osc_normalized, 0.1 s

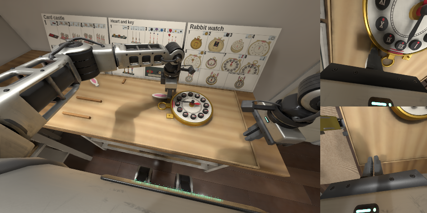R 300 -260 90, 0 0 -100, 100 8 0, 6. L 491 31 40, 0 0 -100, -100 -10 0, 0. Base. Head 10 53. Camera 112 13 439, 59 10 -80, 17 -98 0

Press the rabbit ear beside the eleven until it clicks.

[0.000, 0.000, 0.000, 0.000, 0.000, 0.000, 0.86, 0.000, 0.000, -0.019, 0.000, 0.000, 0.000, 1.00, 0.000, 0.000, 0.000, 0.000, 0.000]
